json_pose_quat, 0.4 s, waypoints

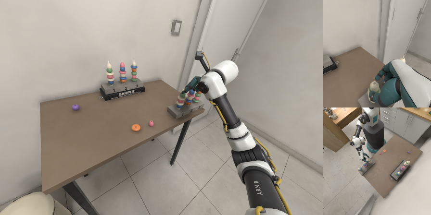R 581 -469 157, 46 32 -83, 58 -82 0, 18, tips 15 24 124, 15 70 126, 7 43 69, -10 41 60, -22 41 54. Base. Head -32 24. Camera 206 -54 431, 64 -49 -60, -51 -85 14
{"arm": {"position": [0.581, -0.469, 0.157], "rotation": [0.087, -0.912, -0.289, -0.279], "gripper": 0.018, "thumb": [0.015, 0.024, 0.124], "index": [0.015, 0.070, 0.126], "middle": [0.007, 0.043, 0.069], "ring": [-0.010, 0.041, 0.060], "little": [-0.022, 0.041, 0.054]}, "base": [0.000, 0.000, 0.000], "head": [-0.561, 0.414]}

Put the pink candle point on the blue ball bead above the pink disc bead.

{"arm": {"position": [0.581, -0.467, 0.174], "gripper": 0.021, "thumb": [0.015, 0.021, 0.124], "index": [0.015, 0.072, 0.126], "middle": [0.006, 0.043, 0.074], "ring": [-0.010, 0.041, 0.065], "little": [-0.021, 0.039, 0.059]}, "head": [-0.563, 0.415]}
